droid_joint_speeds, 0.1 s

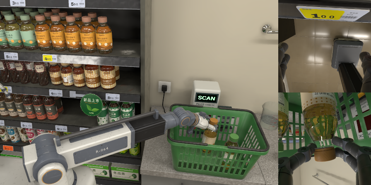R joints 54 88 122 6 -28 -92, 499 -775 196, 54 -67 -51, 80 59 7, 28, tips 0 -23 145, 12 21 146, -12 24 146. L joints 27 105 137 0 -105 63, 532 414 240, 0 0 -100, 0 -100 0, 126, tips 0 75 145, 12 -74 147, -12 -74 147. Torso joints 715. Camera -427 -553 915, 85 13 -52, 15 -99 -1

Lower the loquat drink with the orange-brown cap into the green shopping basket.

[0.00, -0.13, 0.010, 0.03, 0.13, -0.04, 0.89, 0.000, -0.013, 0.009, 0.000, 0.018, 0.009, 0.000, 0.000, 0.000, 0.00, 0.00, 0.000, 0.00, 0.00, 0.00, 0.00, 0.000, 0.000, 0.000, 0.000, 0.000, 0.000, 0.000, 0.000, 0.000, 0.000]
